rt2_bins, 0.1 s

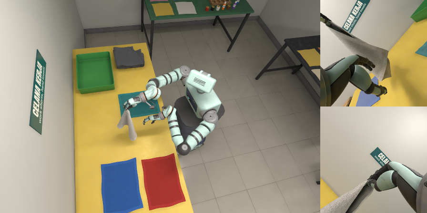R 665 20 467, 61 -1 -79, 79 -2 61, 0, tips 14 36 104, 18 42 105, 3 40 105. L 514 46 192, 45 3 -89, -89 12 -44, 60, tips 13 -3 105, 17 -76 105, 4 -76 105. Base. Camera 776 601 1532, -26 -43 -87, -92 38 9

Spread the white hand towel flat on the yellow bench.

0 129 132 128 128 128 121 255 128 128 128 128 128 128 128 128 128 131 123 128 135 125 132 65 128 128 128 128 128 128 128 128 128 128 128 128
